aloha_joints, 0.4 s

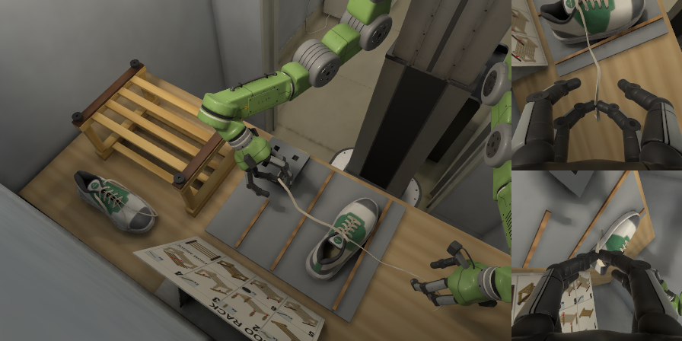R joints 19 -9 76 37 105 -151 -70, 502 -177 170, -2 65 -76, -62 58 52, 0, tips 18 -3 143, 18 8 144, -18 31 147, -18 -38 147. L joints 19 -4 81 30 84 -146 26, 523 244 169, 2 -42 -91, -93 33 -17, 53, tips 18 38 147, 18 -31 147, -18 -6 143, -18 6 143. Torso joints 754. Base. Camera 878 60 1024, -38 -31 -87, -57 82 -4
[0.335, -0.077, 1.405, 0.529, 1.466, -2.546, 0.457, 0.42, 0.018, 0.038, 0.147, 0.018, -0.031, 0.147, -0.018, -0.006, 0.143, -0.018, 0.006, 0.143, 0.326, -0.154, 1.323, 0.651, 1.831, -2.637, -1.230, 0.00, 0.018, -0.003, 0.143, 0.018, 0.008, 0.144, -0.018, 0.031, 0.147, -0.018, -0.038, 0.147, 0.754, 0.000, 0.000, 0.000]

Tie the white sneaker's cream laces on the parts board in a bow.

[0.330, 0.009, 1.432, 0.432, 1.616, -2.628, 0.355, 0.42, 0.018, 0.038, 0.147, 0.018, -0.031, 0.147, -0.018, 0.004, 0.138, -0.018, -0.004, 0.138, 0.357, -0.210, 1.508, 0.449, 1.866, -2.570, -0.802, 0.00, 0.018, 0.004, 0.140, 0.018, -0.004, 0.137, -0.018, 0.032, 0.147, -0.018, -0.038, 0.147, 0.754, 0.000, 0.000, 0.000]
